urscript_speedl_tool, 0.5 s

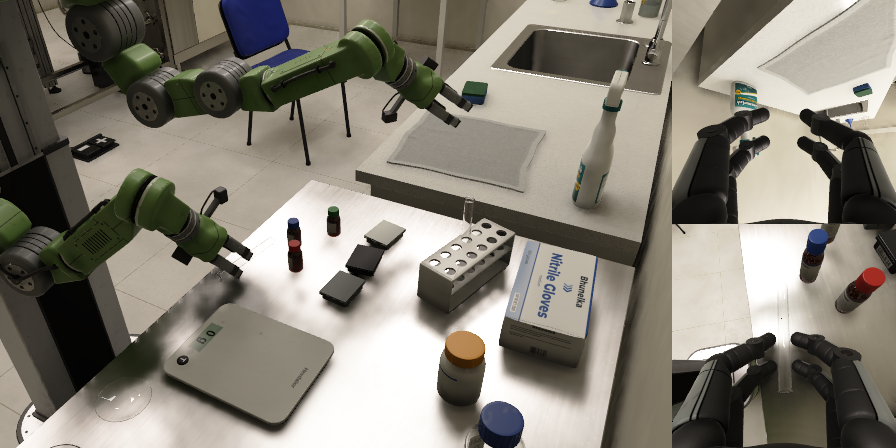R -203 670 832, 35 82 45, 78 0 -62, 16, tips 18 -16 146, 18 15 146, -18 17 146, -18 -17 146. L 221 471 1052, 70 59 39, -41 -11 90, 33, tips 18 25 146, 18 -24 146, -18 -25 146, -18 25 146. Camera 695, -1 58 81, 100 2 0

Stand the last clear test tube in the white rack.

speedl(in_tool([-0.003, 0.000, 0.004, 0.00, 0.00, 0.00]), a=5) # right
rq_move(220) # right
set_thumb([0.000, 0.000, 0.000]) # right
set_index([0.000, 0.000, 0.000]) # right
set_middle([0.000, -0.003, -0.001]) # right
set_ring([0.000, 0.004, -0.001]) # right
speedl(in_tool([0.000, 0.000, 0.000, 0.00, 0.00, 0.00]), a=5) # left
rq_move(188) # left
set_thumb([0.000, 0.000, 0.000]) # left
set_index([0.000, 0.000, 0.000]) # left
set_middle([0.000, 0.000, 0.000]) # left
set_ring([0.000, 0.000, 0.000]) # left
